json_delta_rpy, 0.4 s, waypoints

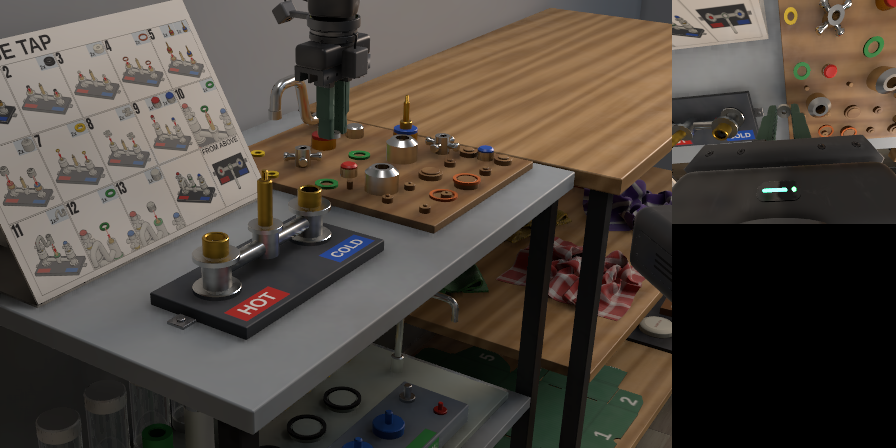R 358 485 118, 1 0 -100, 68 -73 1, 20. Base. Camera -925 768 546, 89 -20 -40, -21 -98 1

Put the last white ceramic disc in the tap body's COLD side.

{"arm": {"position": {"x": -89.0, "y": 40.0, "z": -2.2}, "rotation": {"roll": 0.0, "pitch": 0.4, "yaw": -0.2}, "grip": 0.13}, "base": {"forward": 0.1, "left": 0.0, "turn_left": 0.0}}
